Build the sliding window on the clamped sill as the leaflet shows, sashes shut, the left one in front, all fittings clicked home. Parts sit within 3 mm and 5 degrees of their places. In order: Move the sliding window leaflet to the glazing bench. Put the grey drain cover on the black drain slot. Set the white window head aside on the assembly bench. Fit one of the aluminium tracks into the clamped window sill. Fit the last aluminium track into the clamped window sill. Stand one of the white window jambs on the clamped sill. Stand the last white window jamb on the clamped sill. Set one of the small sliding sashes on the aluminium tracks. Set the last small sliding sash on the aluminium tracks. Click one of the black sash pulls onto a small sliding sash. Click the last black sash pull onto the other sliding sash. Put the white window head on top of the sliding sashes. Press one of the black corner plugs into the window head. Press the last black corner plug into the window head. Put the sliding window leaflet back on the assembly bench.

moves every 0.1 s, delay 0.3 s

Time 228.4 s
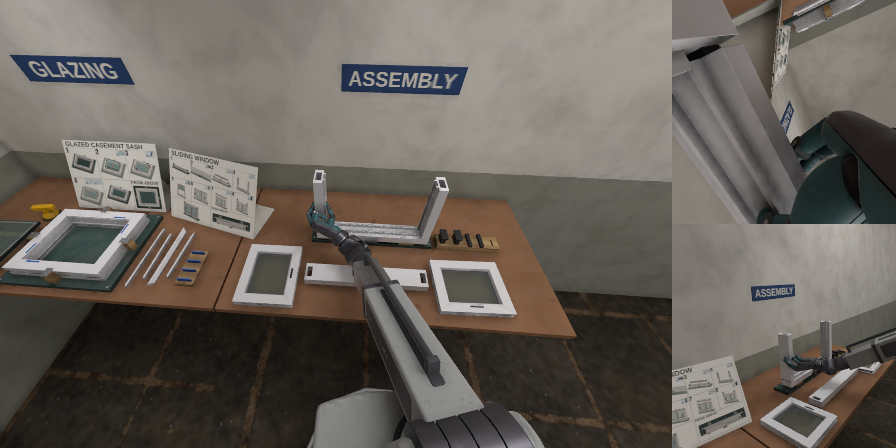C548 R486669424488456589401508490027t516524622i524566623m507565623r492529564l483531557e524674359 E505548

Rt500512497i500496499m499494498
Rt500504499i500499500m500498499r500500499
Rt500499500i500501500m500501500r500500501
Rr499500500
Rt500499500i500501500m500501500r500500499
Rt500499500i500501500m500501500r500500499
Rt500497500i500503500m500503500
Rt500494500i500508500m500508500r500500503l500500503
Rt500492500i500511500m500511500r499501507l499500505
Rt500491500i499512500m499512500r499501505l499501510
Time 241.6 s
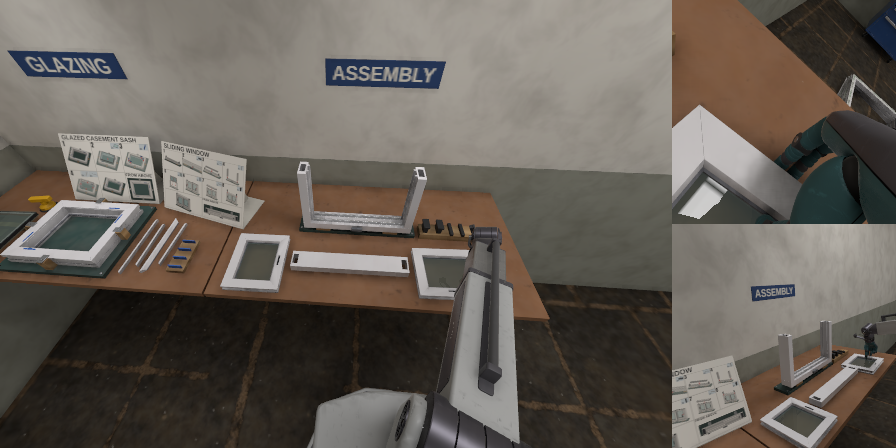C548 R632714379479598500598521495038t515519622i523572623m506571623r491531578l482532570e604653356 E505548

Rt500505500m500495500
Rt500506499i500493499m500497499
Rt501520494i499486497m500491496r500499496l501500498
Rt503532488i498480495m499484493l502499496
Rt504536485i497478494m499483492r500499496
R500501501500500499500t504536485i497477494m499482493r500499496l502500496
Rr500499496l502500496
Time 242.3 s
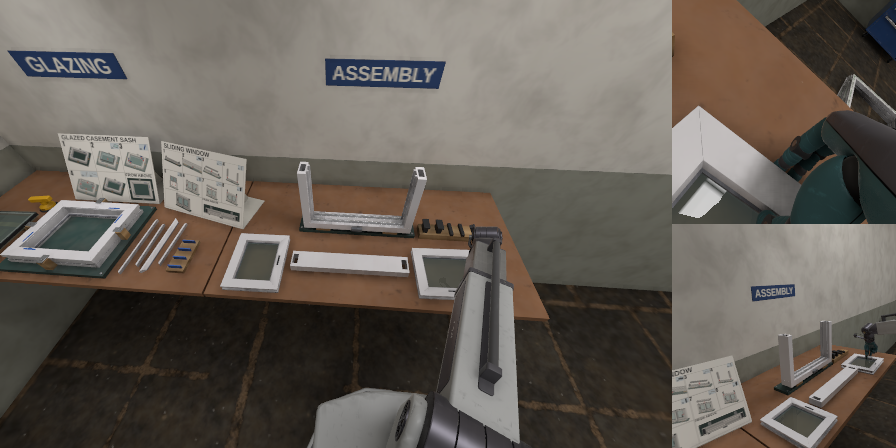C548 R632714379478598500598521495030t515523622i524568623m506567623r491531577l482532569e604652356 E505548

Rr500499496l501499496
Rt504536484r500499496l501499496
Rr500499496l500499496
R499498501500499498500r500499496
R498494501499500496500r500499496l500501498
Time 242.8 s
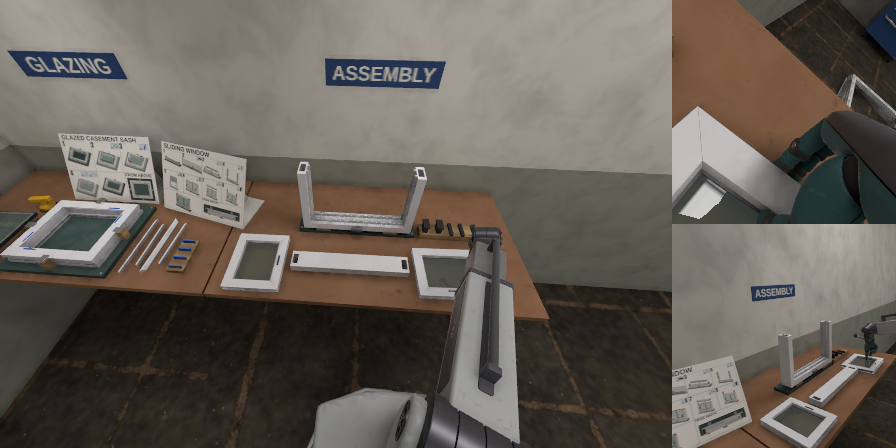C548 R632714379479598501598521495028t515523622i525567623m506566623r491529572l484530562e604653356 E505548

R497488501499500494500r500500496
R497483501499500493500
R497479501499500491500i495477493r500500497l500500499
R496474501500500488500
R495470501500500485500
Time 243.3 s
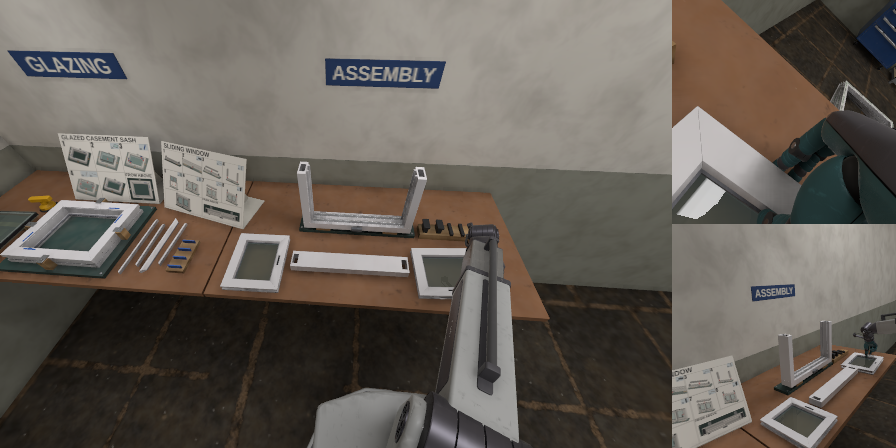C548 R632711379485599500599515495028t515523622i525567623m506566623r492528567l483531558e601651356 E505548

R495468501499500483500t505537484i497479494m500484493r500501497
R494466501499500482500
R494467501499500482500
R495469501499500482500
R495471501499500482500
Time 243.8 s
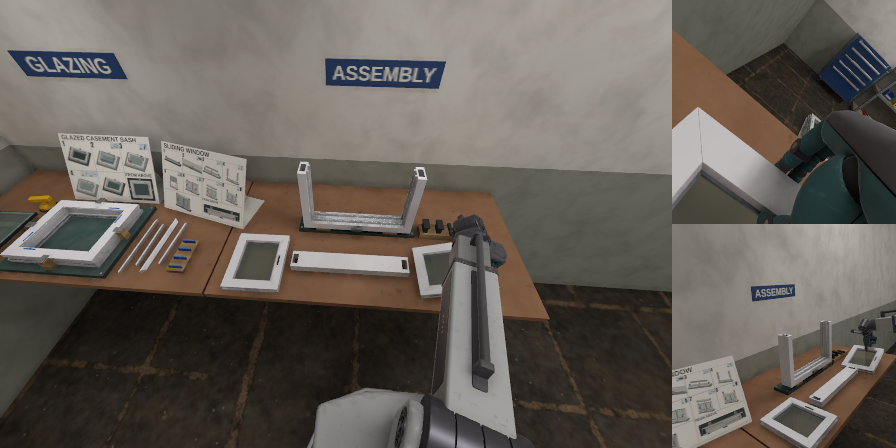C548 R630695379512599498599488495028t515522622i523566623m506565623r492529564l483531556e589644355 E505548

R496473501499500481500
R496474501499500481500
R496476501499500482500
R497479501499500482500
R498481501499500483500
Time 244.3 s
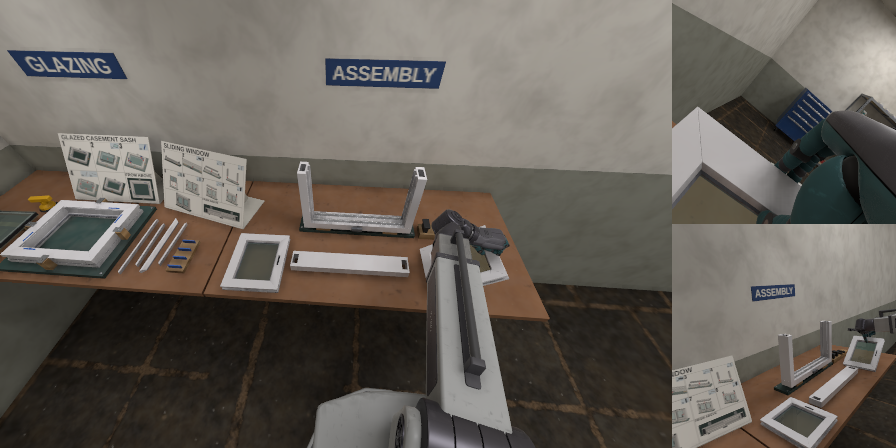C548 R629678379546588497588453496028t515522622i523566623m506565623r492529564l483531556e575641355 E505548

R498481500499500486500
R499477500500500491500
R500471501
R500465506500498499500i499481495m499486494
R498462514500494496500
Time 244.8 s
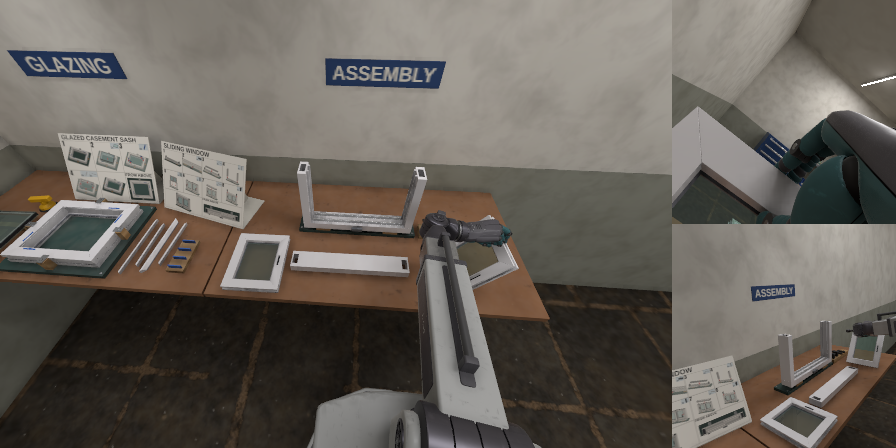C548 R628666379571570495570429497029t515521623i523565623m506564622r492529564l483531556e568645355 E505548

R496462523501491492500
R495462531502489490500
R492464535503487489500
R489466536504486488500
R486469536505486487500
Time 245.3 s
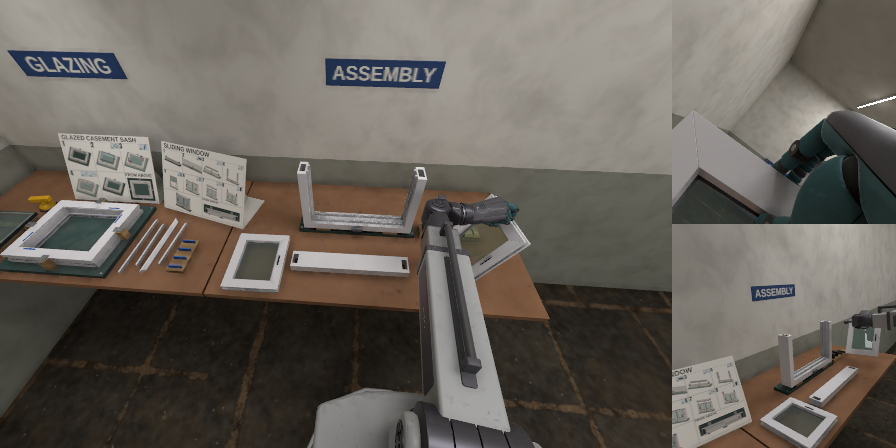C548 R627646387578562504562422503029t514520623i525563623m506564622r492529564l483531556e566634356 E505548

R483470536505486487500
R480472536505485488500t506540483i496484495m500488495
R478474536505485489500
R475476535505485489500
R472479534506484490500
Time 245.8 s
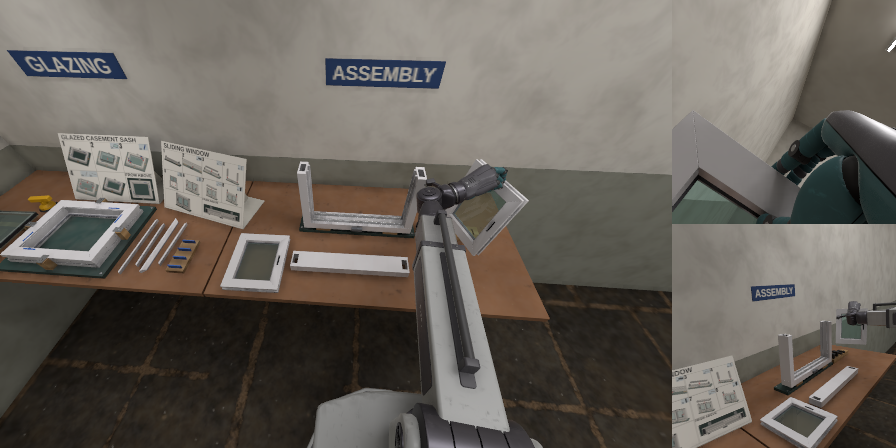C548 R620627408586541529540409510029t514520623i525563623m506563622r492529564l483531556e563630362 E505548

R470481533506484491500
R468483532506483491500
R466487531506483492500
R465490530505483493500
R462492529504482493500
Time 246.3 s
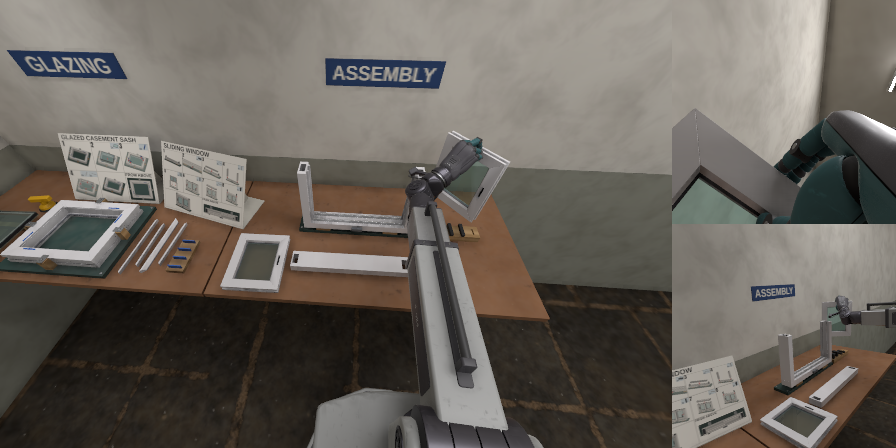C548 R604614428580521556519402509028t515520622i523564623m507564622r492529564l483531556e559629369 E505548

R459495528504481494500
R458499526503481496500
R457502524502480496500
R455506520501480497500
R455510517500481498500
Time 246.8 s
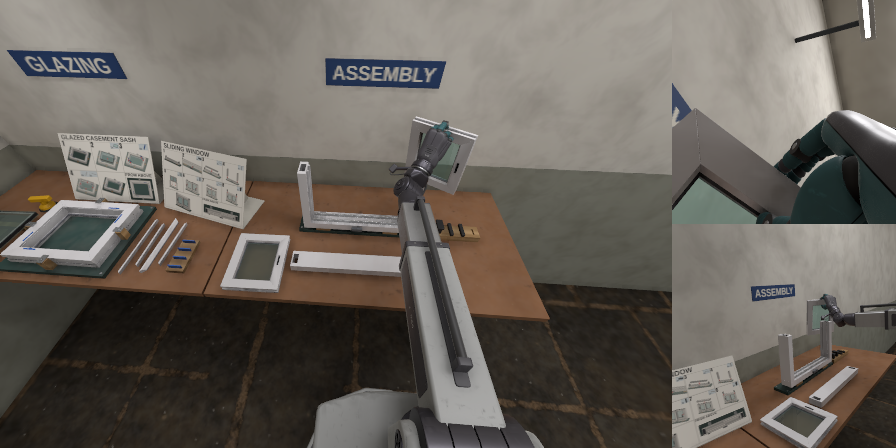C548 R582610445559507580505400505028t515521622i523564623m507564622r492529564l483531556e553631376 E505548

R455514512499481499500
R454518507497481500500
R456522498496483501500
R461526488495486502500
R467528478494489502500
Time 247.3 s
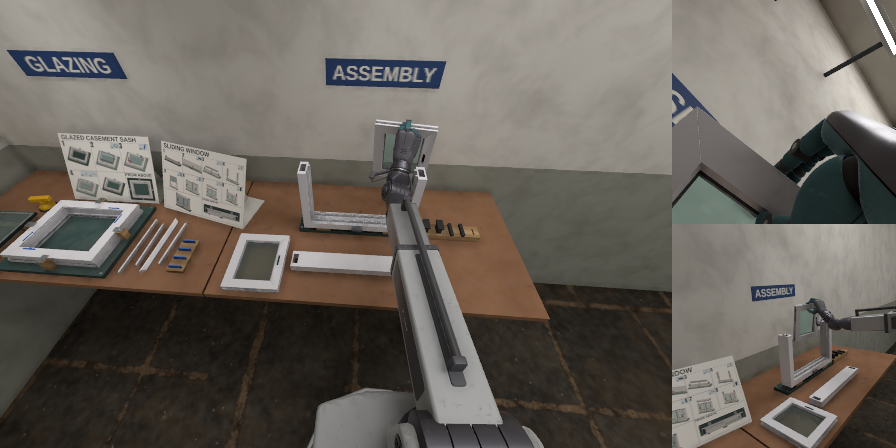C548 R555615455527506596499400506028t516521622i523565623m507564622r492529564l483531556e546636380 E505548

R475526469494492502500
R484524466495496503500
R493519468496499503500
R498515476497500502500
R502512486498501501500
